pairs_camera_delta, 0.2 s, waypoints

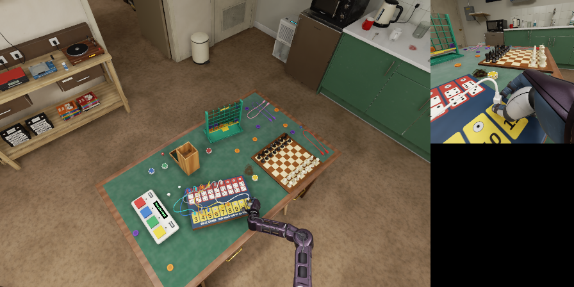R 204 348 1495, -39 -7 92, 76 -59 28, 0, tips 14 32 104, 14 51 105, 5 38 53, -9 37 47, -19 35 43. Base. Camera 1472, 0 -59 -81

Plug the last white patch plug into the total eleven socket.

position x=+0 y=+0 z=+1 rotation rx=-0.3 ry=+0.0 rz=+0.0 grip=+1 thumb thumb_x=+0 thumb_y=-2 thumb_z=+0 index index_x=+0 index_y=+2 index_z=+0 middle middle_x=+0 middle_y=+0 middle_z=+0 ring ring_x=+0 ring_y=-1 ring_z=+0 little little_x=+0 little_y=+0 little_z=+0 | base forward=+0 left=+0 turn_left=+0.0
